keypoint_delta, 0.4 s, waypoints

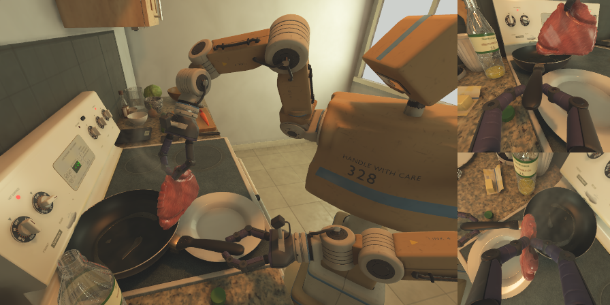R -150 332 462, -26 86 -43, -90 -5 44, 0, tips 0 -15 144, 0 2 141. L -2 460 339, -95 24 18, 18 0 98, 23, tips 0 20 146, 0 -20 146. Camera 552, 0 51 86, 100 1 0

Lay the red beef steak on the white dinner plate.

R570499510563513518559514499t500526485i500470479 L500500500497500485503500514t500485494i500521492
